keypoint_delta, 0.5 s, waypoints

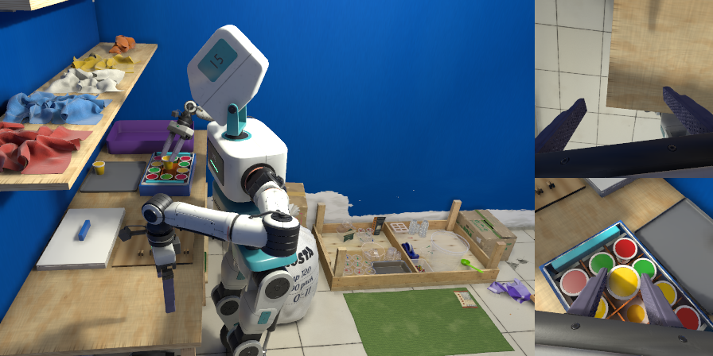R -430 827 1715, -39 80 -45, -76 0 65, 55. L -237 794 822, 0 100 0, -37 0 93, 128. Base. Camera 956, 2 47 88, 100 -5 0

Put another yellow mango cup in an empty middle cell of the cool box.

R500550498496499504503499498 L500500500 B500500500
